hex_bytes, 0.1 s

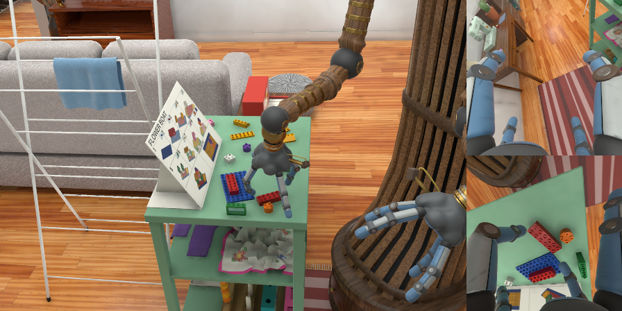R 51 1046 1321, -6 99 15, -94 -1 -33, 104, tips 0 -62 179, 144 0 160, 0 62 179, -143 0 160. L 287 828 789, -75 65 -7, -16 -8 98, 195, tips 0 110 179, 110 0 179, 0 -110 179, -110 0 179. Base. Camera 1869, -4 57 82, 100 7 0

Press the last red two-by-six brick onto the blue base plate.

800800800800800800777800800800800800800800800800800800800800800800800800800000800800800800800800800800800800800800800800800
